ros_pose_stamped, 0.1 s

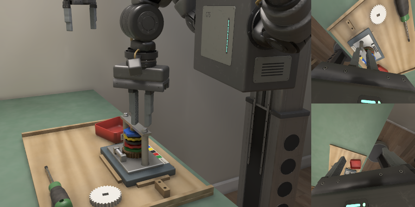R 530 -240 1168, 0 0 -100, -71 -70 0, 110. L 442 278 999, 1 0 -100, 82 -57 1, 20. Camera 589 906 1239, -26 -92 -30, -96 27 0
right_pose: {position: {x: 0.5298, y: -0.2400, z: 1.1685}, orientation: {x: -0.922, y: 0.386, z: 0.001, w: 0.002}}
right_gripper: {position: 0.1100}
left_pose: {position: {x: 0.4419, y: 0.2779, z: 0.9988}, orientation: {x: 0.885, y: 0.465, z: 0.005, w: 0.001}}
left_gripper: {position: 0.0199}

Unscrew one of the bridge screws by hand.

left_pose: {position: {x: 0.4343, y: 0.2738, z: 0.9909}, orientation: {x: 0.936, y: 0.351, z: 0.001, w: -0.002}}
